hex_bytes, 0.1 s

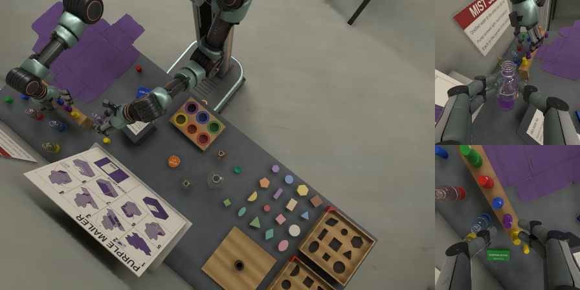R -600 1148 354, 0 100 0, 89 0 45, 34, tips 0 -26 146, 12 25 146, -12 25 146. L -401 1048 261, -81 58 -4, 21 35 91, 30, tips 0 24 144, 12 -24 146, -12 -24 146. Base. Camera 1303, 0 99 17, 100 0 0

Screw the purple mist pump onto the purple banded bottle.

800800800800800800BAC800800800800800800800800800800800800800800800E03800800800800800800800800800800800800
